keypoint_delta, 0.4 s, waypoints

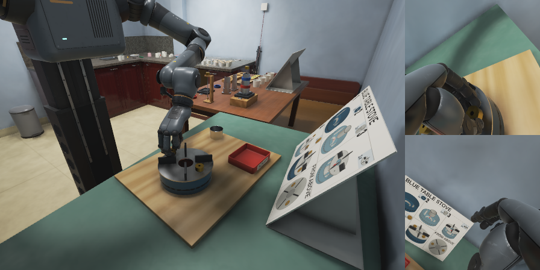R 68 -134 503, 0 100 0, 83 0 -56, 96, tips 17 -13 122, 29 106 124, 6 107 125, -18 107 121. L -100 338 533, 0 100 1, 36 -1 93, 15, tips 16 -31 123, 25 -63 124, 6 -63 124, -13 -40 61. Camera 424, 0 47 88, 100 1 0

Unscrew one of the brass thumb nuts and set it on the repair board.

R501500500 L499500499478501485523500514t503483495i499509497m500509496r500499497
